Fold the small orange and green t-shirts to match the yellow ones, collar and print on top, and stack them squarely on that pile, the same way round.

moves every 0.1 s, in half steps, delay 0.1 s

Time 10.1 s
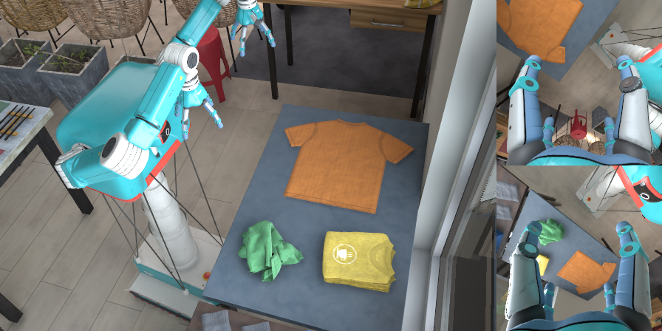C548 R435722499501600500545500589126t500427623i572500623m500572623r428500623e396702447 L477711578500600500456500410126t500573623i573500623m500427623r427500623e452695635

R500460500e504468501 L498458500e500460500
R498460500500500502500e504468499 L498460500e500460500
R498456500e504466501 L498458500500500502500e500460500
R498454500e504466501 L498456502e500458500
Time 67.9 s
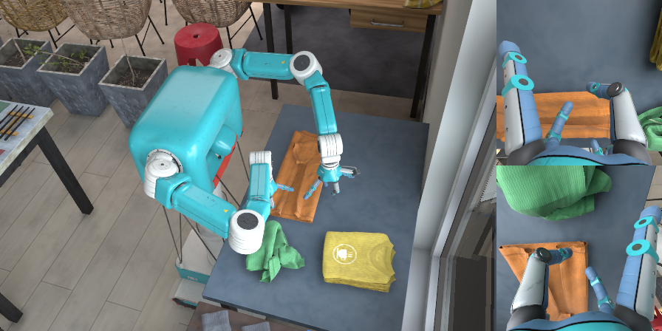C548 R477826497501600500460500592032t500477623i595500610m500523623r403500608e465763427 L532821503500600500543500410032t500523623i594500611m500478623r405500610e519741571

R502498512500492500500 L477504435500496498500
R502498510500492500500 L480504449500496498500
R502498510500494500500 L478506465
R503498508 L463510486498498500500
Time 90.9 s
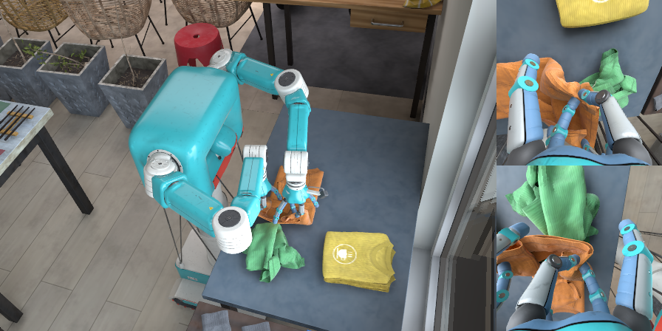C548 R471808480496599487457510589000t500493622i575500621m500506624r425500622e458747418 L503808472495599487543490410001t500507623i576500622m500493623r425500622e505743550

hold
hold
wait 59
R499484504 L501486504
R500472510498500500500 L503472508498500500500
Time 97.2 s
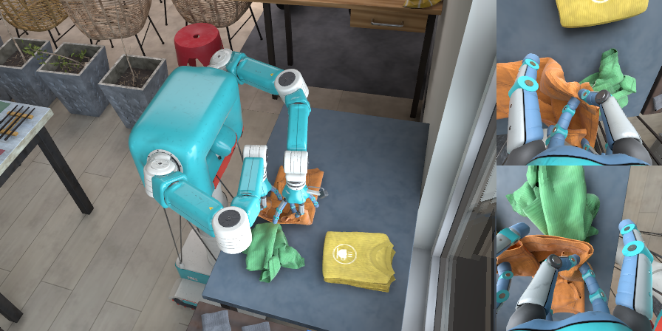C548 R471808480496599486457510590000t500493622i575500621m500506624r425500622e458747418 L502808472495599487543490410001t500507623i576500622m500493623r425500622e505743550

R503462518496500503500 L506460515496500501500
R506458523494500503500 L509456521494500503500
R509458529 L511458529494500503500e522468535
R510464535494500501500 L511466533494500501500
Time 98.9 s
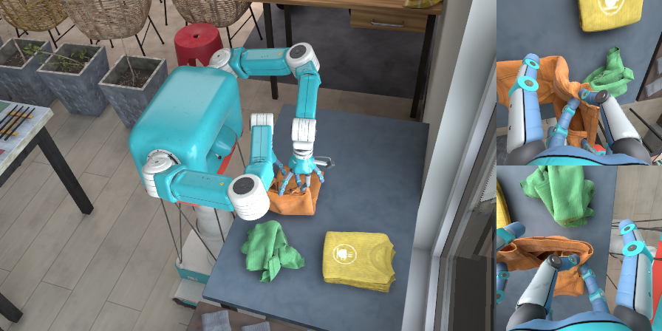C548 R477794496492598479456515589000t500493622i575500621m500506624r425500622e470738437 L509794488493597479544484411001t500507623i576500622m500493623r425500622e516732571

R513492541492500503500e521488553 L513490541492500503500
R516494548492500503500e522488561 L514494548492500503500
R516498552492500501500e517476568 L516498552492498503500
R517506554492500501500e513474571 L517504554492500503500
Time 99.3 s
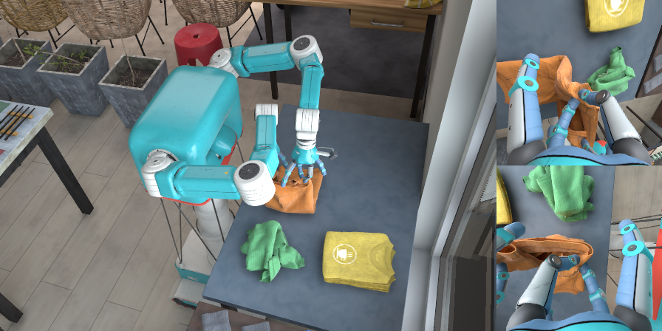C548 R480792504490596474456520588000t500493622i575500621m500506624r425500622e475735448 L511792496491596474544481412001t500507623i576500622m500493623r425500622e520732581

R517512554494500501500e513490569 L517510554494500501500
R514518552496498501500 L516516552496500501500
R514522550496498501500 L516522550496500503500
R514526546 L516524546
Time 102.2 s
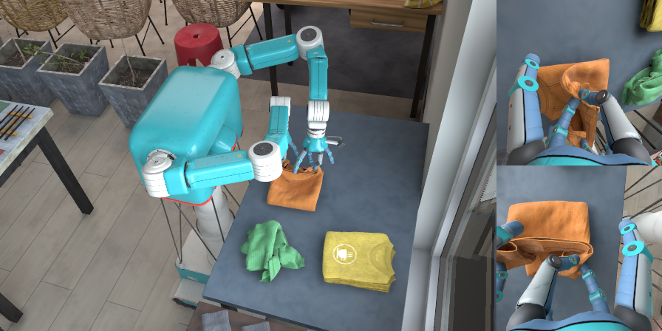C548 R490813533490595472455521587000t500493622i575500621m500506624r425500622e481751478 L522813525490596472545479413001t500507623i576500622m500493623r425500622e525742609

R506528523508500497500e498536512 L508526523506502497500
R503532522508500497500e497550507 L505532521506502497500
R505534517510502496500e498548500 L503536518508500497500
R505534515512500496500 L504534514512500496500
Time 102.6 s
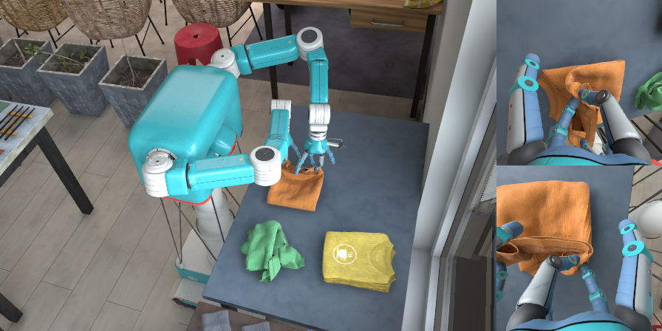C548 R491820538492597477456518588000t500493622i575500621m500506624r425500622e480758481 L523820530491597477544483412001t500507623i576500622m500493623r425500622e526744610

R502530512512500496500 L504530510512500496500
R499524506510500496500 L501524506509500494500
R500516502508500497500 L499518504508500497500
R500508500
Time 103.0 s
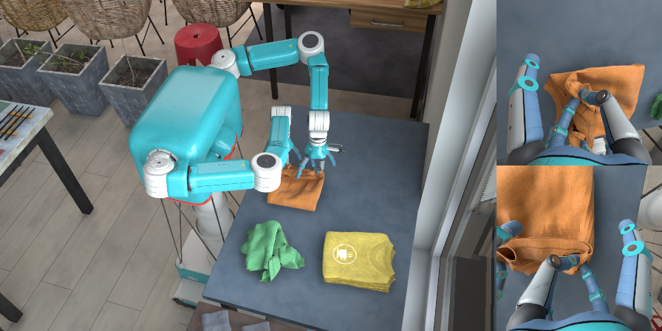C548 R492826540494599484457512589000t500493622i575500621m500506624r425500622e480764479 L524826532494599484544488411001t500507623i576500622m500493623r425500622e526747607

hold
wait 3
Rm500460456 Lt500470474m500539459
Rt500521484i505500498m500468470r495500497 Lt500478483i505500497m500531472r495500497
Rt500504495i511500494m500491490r488500494 Lt500495494i514500492m500510491r487500493
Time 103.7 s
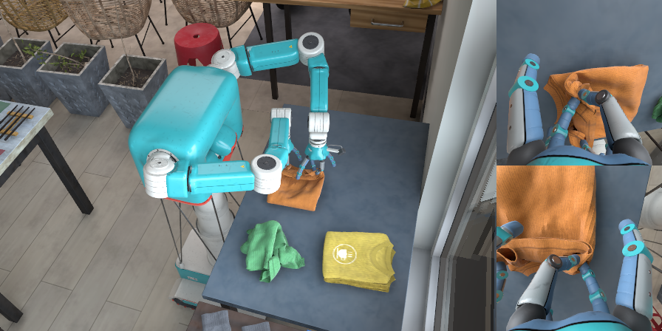C548 R492827540495599485457511589000t500493622i575500621m500506624r425500622e480765478 L524827532494599485544489411001t500507623i576500622m500493623r425500622e526747606

Rt500491500i515500491m500510498r482500489 Lt500509499i515500491m500492499r484500491
Rt500489502m500513500r488500492 Lt500511500i513500491m500489500r487500491
Rt500488503i509500493m500514501r490500492 Lt500512502i509500493m500487502r491500493
Rt500495502i506500495m500508502 Lt500506502i507500494m500492502r494500495
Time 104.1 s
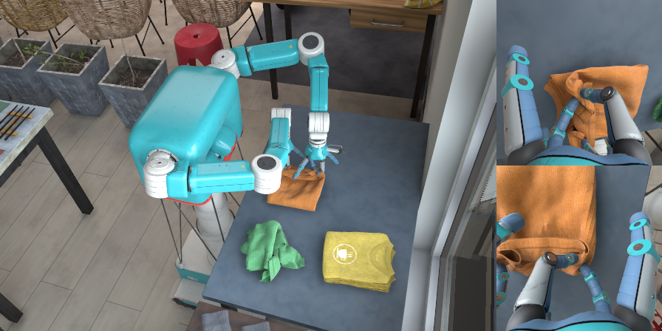C548 R492827540495599485457511589011t500487622i588500614m500511622r410500613e480765478 L524827532494599485544489411011t500513622i590500614m500489621r410500614e526747606

Rt500499500m500502500 Lt500501501m500498501
Ri502500499m500499500 Li502500498r498500498
Rm500499500
Ri501500499 Lt500499500
Ri502500499
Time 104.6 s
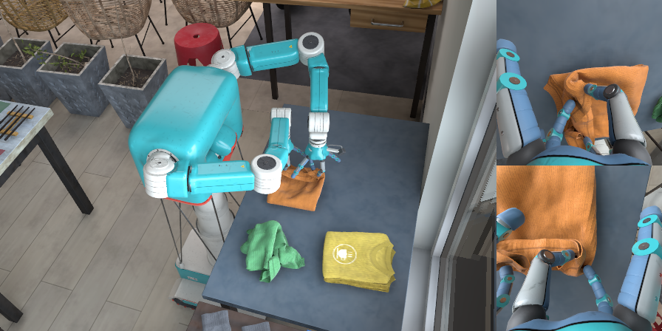C548 R492827540495599485457511589023t500482623i595500610m500518623r404500609e480765478 L524827532494599485544489411023t500518623i596500608m500482623r404500609e526747606

hold
hold
hold
hold
R499498506504500499500 L501500506504500497500
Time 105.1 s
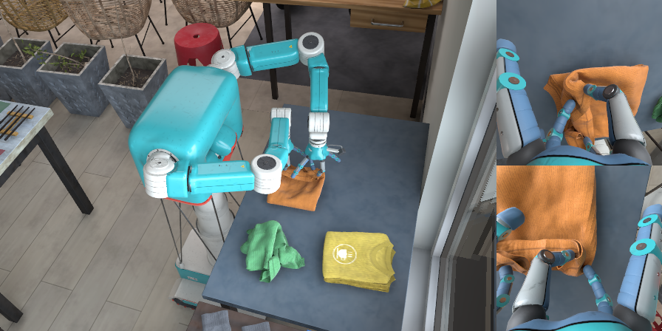C548 R492827540495599485457511589022t500482623i597500608m500518623r404500609e480765478 L524827532494599485544489411022t500518623i596500608m500482623r404500608e526747606

R502500512508500497500 L504502510508500497500
R503504516512500496500 L505504515512500496500
R505506521517500493500 L507504521517500493500
R506506527521500493500 L510506527521500491500
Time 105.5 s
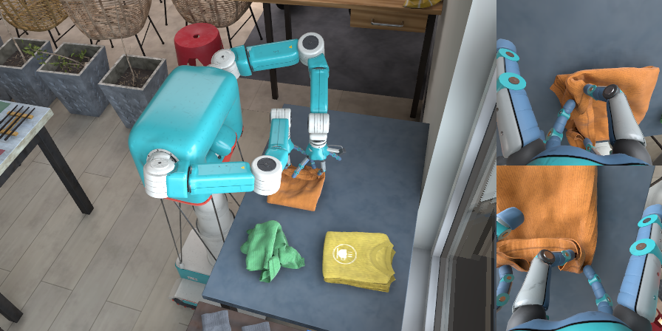C548 R493828543497600492457506590022t500482623i597500608m500518623r404500609e480766478 L525828535497600492543494410022t500518623i596500608m500482623r404500608e526746605

R509506531525500492500 L511506529525500490500
R510504535527500492500 L512504535527500490500
R512504539527500490500 L514504538527500490500
R512502537525500490500 L512504537525500490500
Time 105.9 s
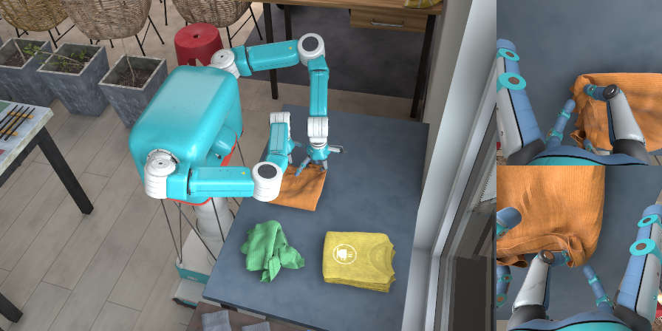C548 R496830550503599510457492590022t500482623i596500608m500518623r404500609e479770475 L528830542504599510544507410022t500518623i596500608m500482623r404500608e526744601

R509500533525500492500 L509502533525500492500
R505496521519500493500 L505496521519500493500
R502494510514500496500 L502492510514500496500
R498484502 L498484502
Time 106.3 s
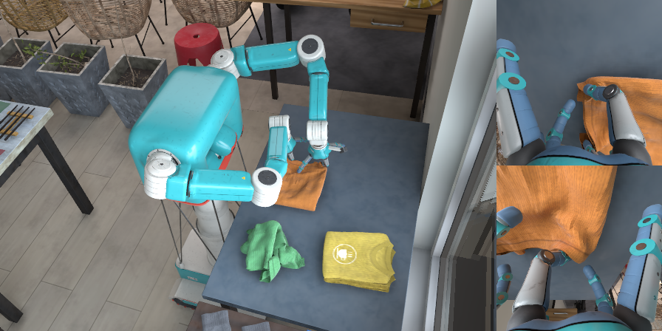C548 R498830557509596526456481588022t500482623i596500608m500518623r404500609e478774473 L530830548509596526544519412022t500518623i596500608m500482623r404500608e525743597

R498476500 L498476500
R498464500 L498464500
R498458500 L498458502e494468503
R498456500 L498454500e494470503
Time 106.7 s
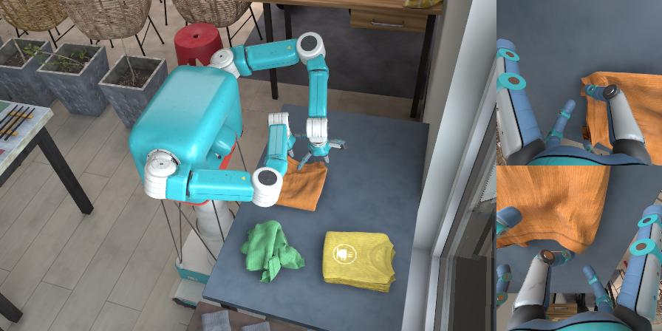C548 R498824557509596527456479587022t500482623i596500608m500518623r404500609e479772472 L530824548509596527544520413022t500518623i596500608m500482623r404500608e525740597

R498458500 L498456500
R498464500 L500464500
R498474500 L500474502
R498486500
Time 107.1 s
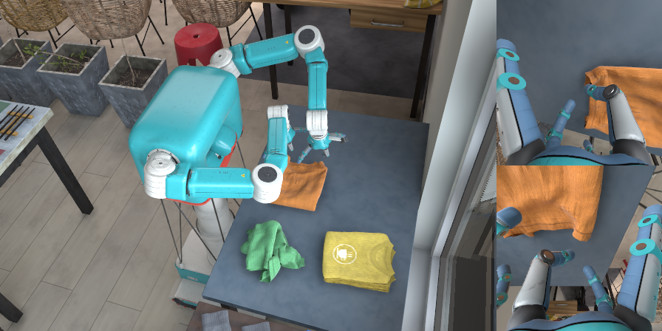C548 R498817557509596527456479587022t500482623i596500608m500518623r404500609e480768472 L530817548509596527544520413022t500518623i596500608m500482623r404500608e524735598

L498494500
hold
R500496500
hold
Rt500499500m500501500
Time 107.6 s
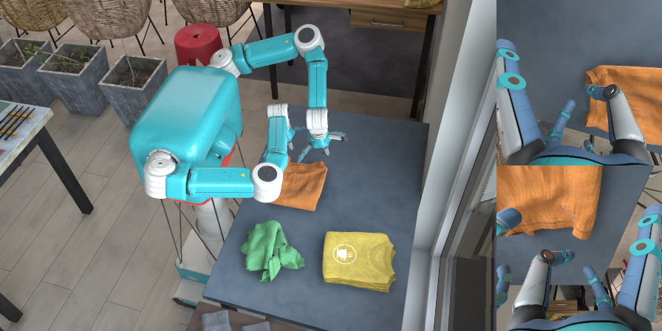C548 R498816557509596527456479587022t500482623i596500608m500518623r404500609e480767472 L530816548509596527544521413022t500518623i596500608m500482623r404500608e524734599

R495498493498500498500t500495500m500505500 L494496491498500500500t500505500m500495500
R491498479494500501500 L490496477496500501500
R485498458490500504500 L483498458490500502500
R478500439486500504500 L476500439486500504500
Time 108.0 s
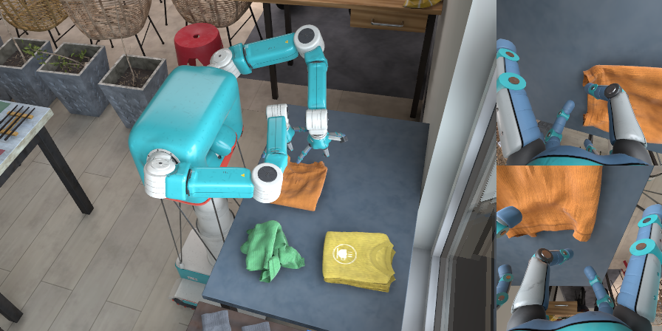C548 R497815555509596525456481588029t500478623i596500608m500521623r404500609e480767470 L529815546509596526544519412028t500521623i596500608m500479623r404500608e524734597

R474500429485500505500 L472500429485500505500
R474500427483500505500 L472500428483500505500
R474502427483500505500 L472500429483500507500
R474504429483500507500 L475502431483500507500
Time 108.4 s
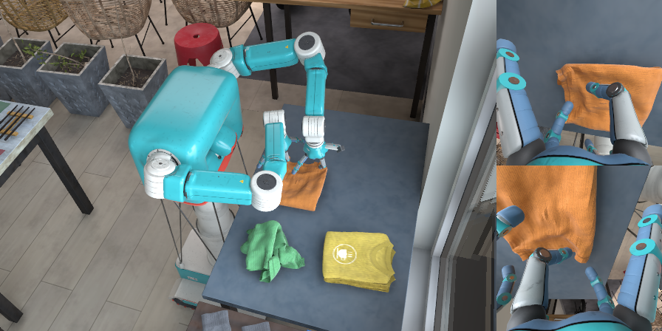C548 R492816540506599515456489589032t500477623i596500608m500523623r404500609e479765461 L524816531506599515544511411032t500523623i596500608m500477623r404500608e524737590

R476506429486500504500e490490453 L475506431486500504500
R476510429490500504500e487492447 L475512431490500504500
R474518429492500503500 L475518433492500501500e487522447
R477526431492500503500 L475524435492500501500e486524450
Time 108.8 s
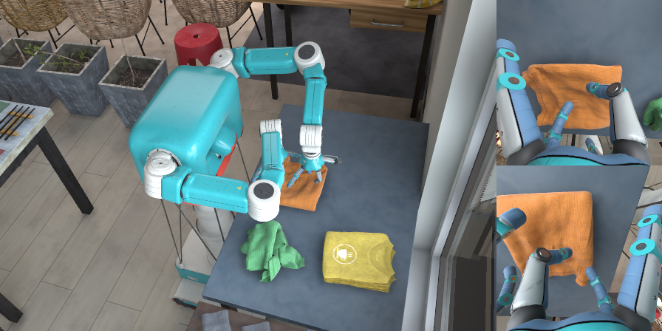C548 R487818524503600505457497590032t500477623i596500608m500523623r404500609e477763450 L519818516502600505543504410032t500523623i596500608m500477623r404500608e522741581

R481524442492500501500 L479522445492500501500e484520454
R485518458 L483520460
R492508477 L491508479498502500500
R497500492498500500500 L497498492
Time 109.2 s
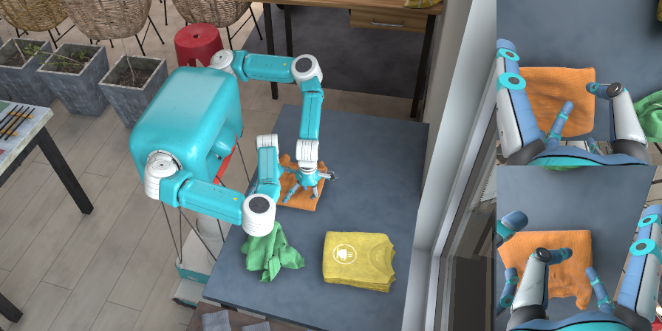C548 R483823512501600501457500590032t500477623i596500608m500523623r404500609e473765440 L515824504501600501543501410032t500523623i596500608m500477623r404500608e519746571

L498498500498500500500
hold
hold
R498506498 L498506502
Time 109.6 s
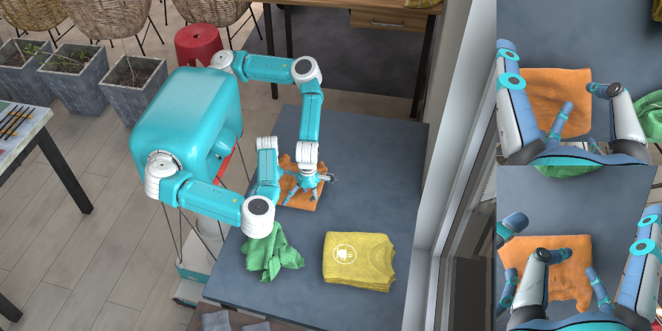C548 R483824511501600500457500590032t500477623i596500608m500523623r404500609e473765440 L515824503501600500543500410032t500523623i596500608m500477623r404500608e519746570

R497520494500500502500 L499516504
R499530492 L499528504
R499536496 L498532502500498502500
R498536498 L498534502
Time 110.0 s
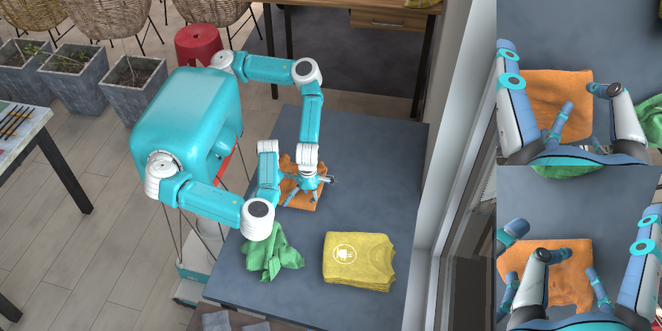C548 R482828509500600500457500590032t500477623i596500608m500523623r404500609e472768439 L515828503501600500543500410032t500523623i596500608m500477623r404500608e519748570

R498534500 L498534502
R498522500 L498522500
R498508500 L498508500
hold
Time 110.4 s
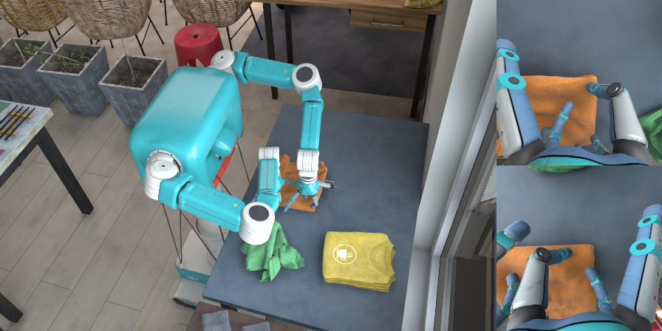C548 R482835509500600500457500590032t500477623i596500608m500523623r404500609e471772439 L515835503500600500544500410032t500523623i596500608m500477623r404500608e519753570

hold
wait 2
R498500500 L498500500
R498502500 L498502500
R498502500 L498504500
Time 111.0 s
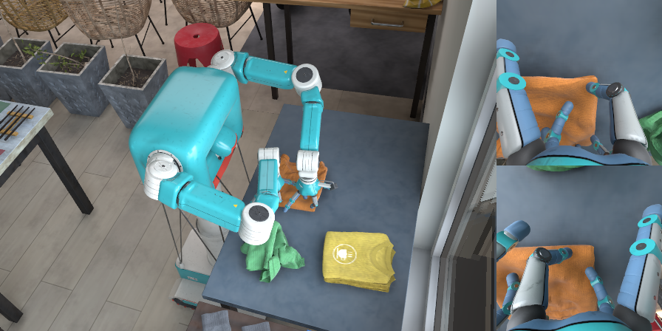C548 R482836509500600500457500590032t500477623i596500608m500523623r404500609e471772439 L515835503500600500544500410031t500522623i596500608m500478623r404500608e519753570

R498502500 L498506500
R498504500m500500501 L498506500
R498504500 Lt500501500
R498504500 L498502500
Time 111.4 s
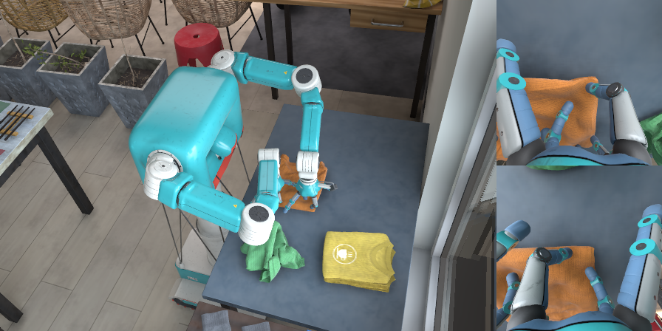C548 R482837509500600500457500590031t500477623i596500608m500522623r404500609e471773439 L515836503500600500544500410030t500522623i596500608m500478623r404500608e519754569

L498504500t500502500
R500502500m500501500 Lm500498500
R500502500 L498504500m500498501
R498502500t500500501m500502501 Lt500502501
R498502500m500502501 Lt500501500m500500501
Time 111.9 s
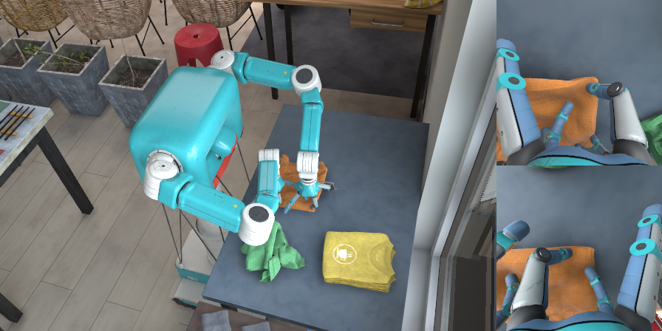C548 R482837509500600500457500590031t500477623i596500608m500522623r404500609e471773439 L515836503500600500544500410031t500522622i596500608m500478622r404500608e519754569

Lt500496499i498500502m500507498r502500502
Rm500503501 Lt500492497i496500504m500512495r504500504
Li495500504m500512495r505500504
Rt500499500 Lt500496499i495500504m500507498r505500504
Rt500505500m500498501 Lt500497499i495500504m500505498r505500504
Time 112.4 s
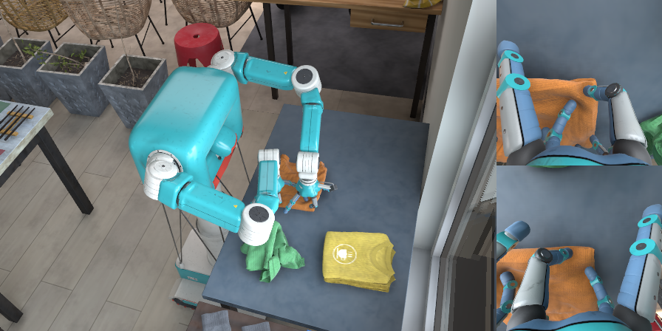C548 R482837509500600500457500590030t500478623i596500608m500522623r404500609e471773439 L515837503500600500544500410016t500516620i593500611m500486619r407500611e519755569

Rm500496501 L498502502t500488494i495500504m500516491r505500504
R500504500t500505500 L498504502t500478486i494500504m500528478r506500504
Rt500506500m500495500 Lt500478485i495500504m500527477
Rt500506500m500495500 L500502500i495500503m500524479r504500503
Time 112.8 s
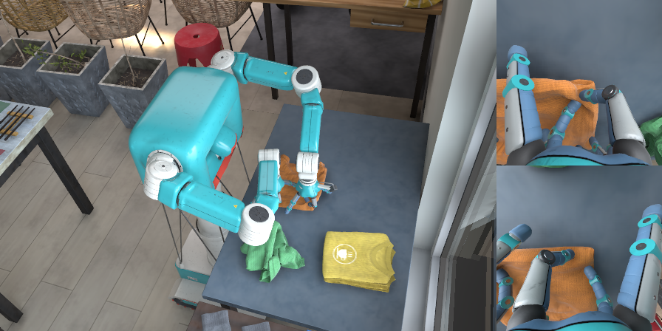C548 R482837509500600500457500590024t500482624i596500608m500519623r404500609e471773439 L515838504500600500544500410000t500509617i587500616m500495615r413500616e519755569

R498504500t500506499m500495500 L500502500i496500503m500525479r505500503
Rt500507499m500495500 L500504500t500481486i498500501m500526478
Rt500504499m500495500 Lt500480486i498500501m500527478r501500501
Rt500509496i499500501m500490496 L500504502t500478485i501500499m500527477r501500500
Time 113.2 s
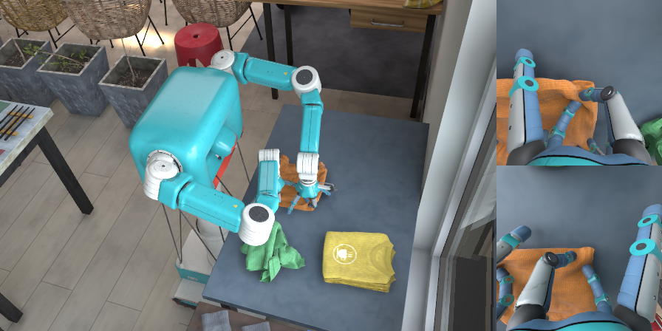C548 R482837510500600500457500590016t500486624i596500608m500515623r404500609e471773439 L515838503500600500544500410000t500508618i583500619m500495616r419500620e519755569

Rt500521487i497500503m500474483r503500503 Lt500477484m500528476
Rt500530477i495500504m500464468r505500504 L498506502t500477483m500529475r500500499
Rt500527477i494500505m500467468r505500504 Lt500477482m500530474r502500501
Ri495500504r505500504 Lm500531473r504500502
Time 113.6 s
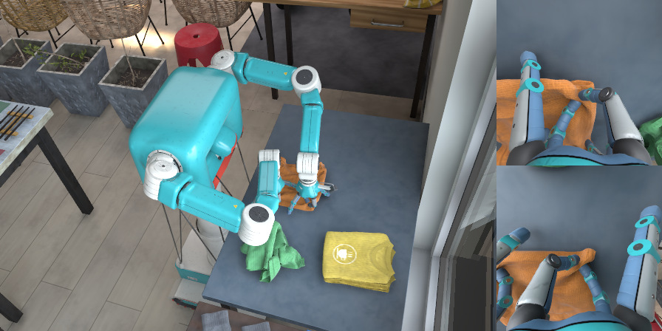C548 R483838509500600500457500590001t500493621i594500610m500507620r406500610e471774439 L515838503500600500544500410000t500507620i580500621m500494617r420500620e519755569

R498502502i495500504r505500504 L500506502t500477481m500531472r505500502
R498504502i495500504r506500504 L500504502
Ri494500504r506500504
Ri497500502r506500504
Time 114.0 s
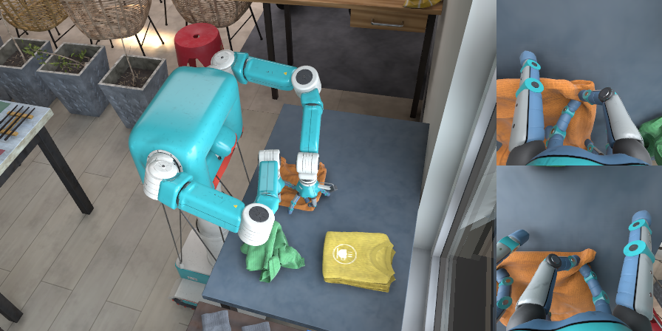C548 R483838509500600500457500590000t500493621i588500615m500507619r412500615e471774439 L515838503500600500544500410000t500507620i580500620m500494618r424500622e519755569

R496504503i498500501r506500503 Lm500531471
Ri498500501r506500503
Ri497500502r505500503 L498506502
R498504502i496500502r506500503 L499506504
hold
R499504504i498500501r504500502 L501504504
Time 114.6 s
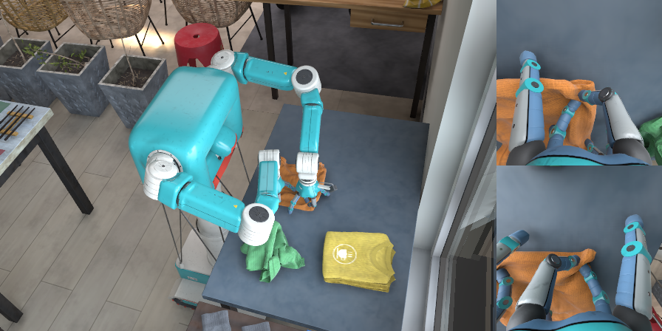C548 R483838509500600500457500590000t500493621i582500619m500507619r419500619e471774439 L515838504500600500544500410000t500507620i580500620m500494618r425500622e519755569

Ri498500501r504500502
R499504504i497500501r504500502 L499506506
Ri498500501
R499504504i498500501
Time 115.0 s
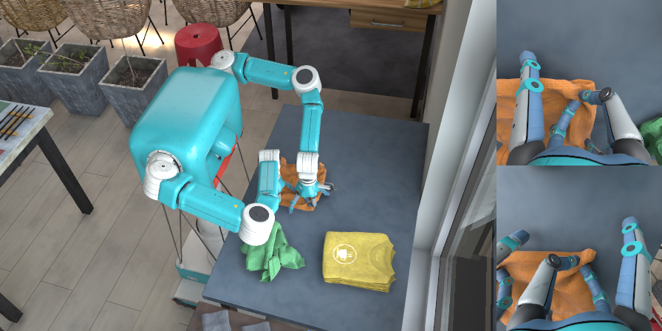C548 R483838510500600500457500590000t500493621i579500621m500507619r421500620e471774440 L515838504500600500544500410000t500507620i580500620m500494618r425500622e519755570

Ri497500501 L501504506
Ri498500501 L501506506
R498502502
hold
R498504502i499500500
hold
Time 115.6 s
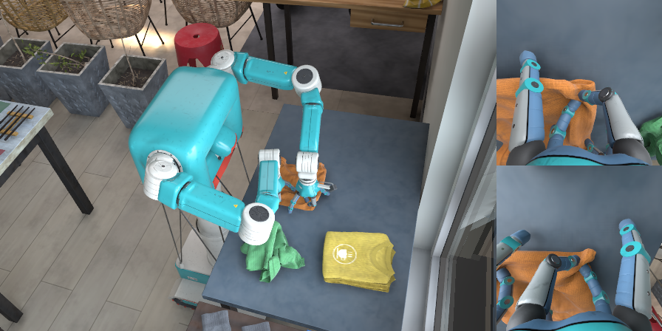C548 R483838510500600500457500590000t500493621i576500622m500507619r421500620e471774440 L515838504500600499544500410000t500507620i580500620m500494618r425500622e519755570

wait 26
R499496504 L501498504
R499488504 L501490504
R501476506 L501478504
R501466506 L501468504t500476481
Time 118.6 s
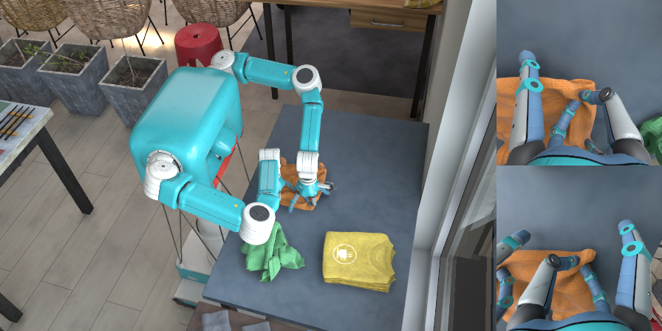C548 R483837510500600500457500590000t500493621i575500622m500507619r423500621e472773440 L515837504500600500544500410000t500507620i581500620m500495618r425500622e519754570

R501458508 L501458504
R502450510 L501452506
R504442514 L503444508
R505436515 L504438510
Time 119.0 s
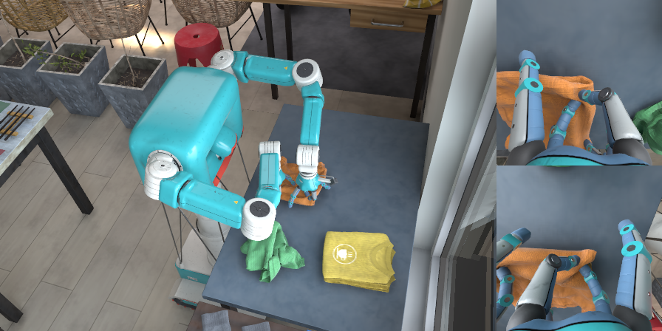C548 R484829512500600500457500590000t500493621i575500622m500507619r424500622e473769441 L515829505500600500544500410000t500507620i581500620m500494619r425500622e520749572

R505434519500500502500 L504432514
R507432521 L505432517
R508432525 L508432523502502500500
R508432525 L510432525
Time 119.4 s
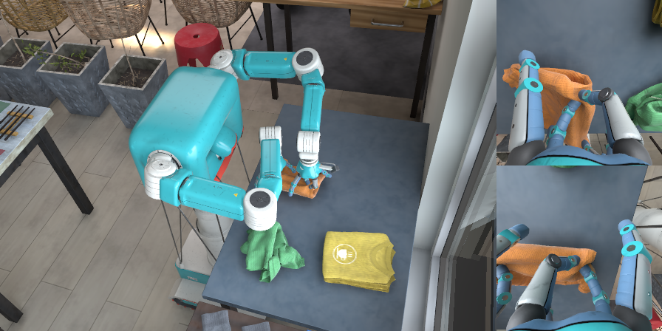C548 R485815515499600500457499590000t500493621i575500622m500507619r424500622e476761444 L516815508500600500544500410000t500507620i581500620m500494619r425500622e521741577

R508432525 L510430527
R508432523 L510432527500498500500
R507430521498494500500 L510430527498494500500e498456537
R509428519494490501500 L512426526494492501500
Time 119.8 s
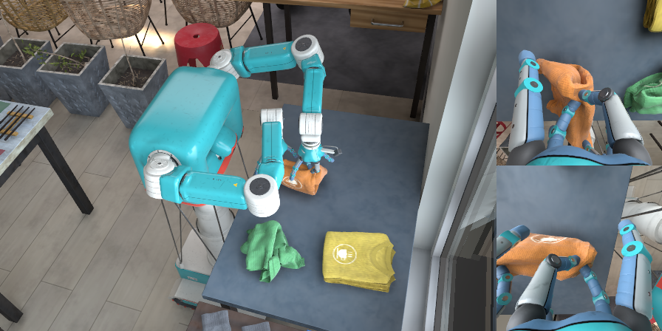C548 R488801521499600500457499590000t500493621i575500622m500507619r424500622e478753450 L519801514500600500543500410000t500507620i581500620m500494619r425500622e521733584

R511426518492490501500 L515424528494490501500
R513426518492488501500e499436531 L517428530494488501500
R514432512492488501500e494430525 L520432525492488501500
R513444508494488501500e494444523 L518442523492486503500
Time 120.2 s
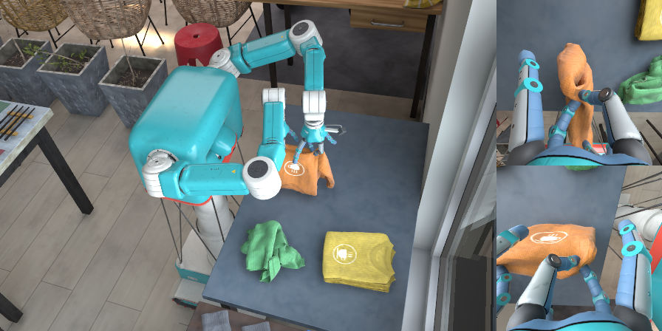C548 R490785524498600495450503586000t500493621i575500622m500507619r424500622e478741457 L522786519499600496550497413000t500507620i581500620m500494619r425500622e520725593

R512460502492482501500e493456519 L515456516492480501500
R512472496490474500500e490458516 L514472512492476499500
R513478492489470498500e491468509 L511480508492472499500
R514480488491470497500e491470506 L509480509489470498500
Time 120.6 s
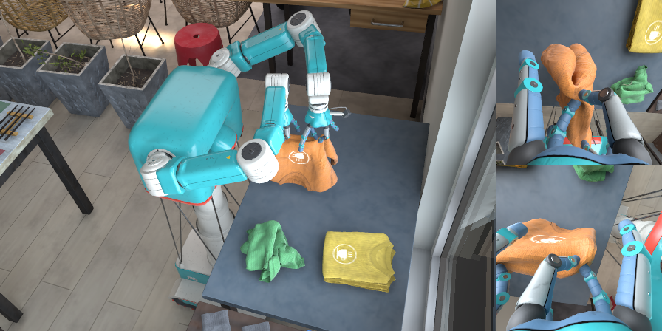C548 R494776525499599489438508578000t500493621i575500622m500507619r424500622e477730461 L526776523499599489561492421000t500507620i581500620m500494619r425500622e519721600

R514482484491470497500e490470500 L509480509489468498500
R515482479489468498500e489474498 L511482506491468497500t500476480
R516484475489468498500e489474494 L511484504491468497500
R516488471489468498500e486472488 L509488505490468500500
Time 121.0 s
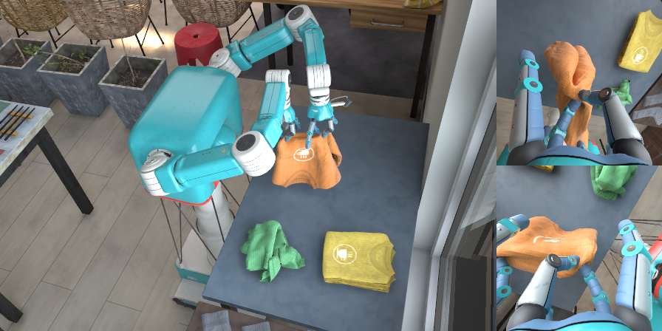C548 R497773521503598482422514561000t500493621i575500622m500506619r424500622e475724462 L529773525504598483578486439000t500507620i582500620m500495619r425500622e518718605

R517488467491468497500e489480483 L509488505490470500500
R517490465492470499500e493492479 L509490503491472497500
R514492463492474499500 L508492501491474497500
R513494466491478497500 L506494501492476499500
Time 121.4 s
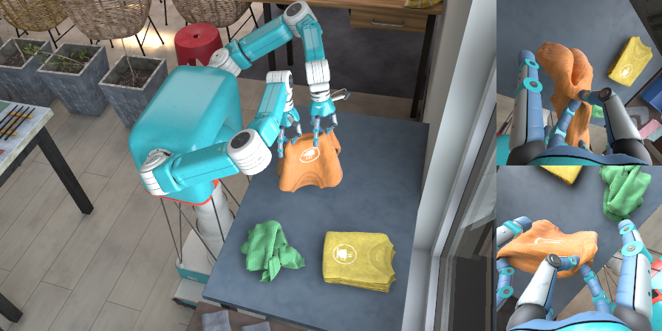C548 R501771514509597477411518541000t500493621i575500622m500506619r424500622e472719458 L531771525510597477589481459000t500507620i582500620m500495619r425500622e517717608

R510496472493482497500 L504496501494480499500
R506498477494484499500 L504496499496484499500
R507496479496486501500m500469470 L502496500498488498500
R503496483498490500500 L502496500498492498500
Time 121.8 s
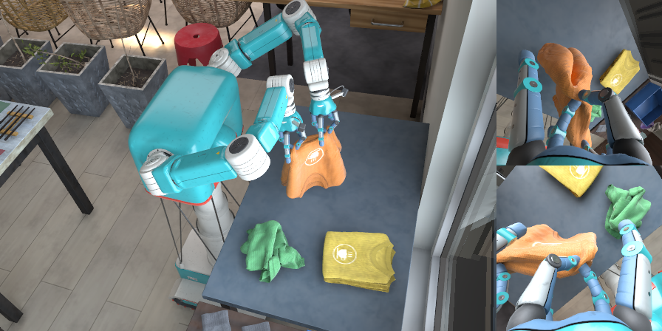C548 R504770507514596474406521526000t500493621i575500622m500506619r424500622e471720454 L533770525514596474594479474000t500507620i582500620m500495619r425500622e517716610

R501496492 L500496500498494500500
hold
R498498500 L498498502
hold
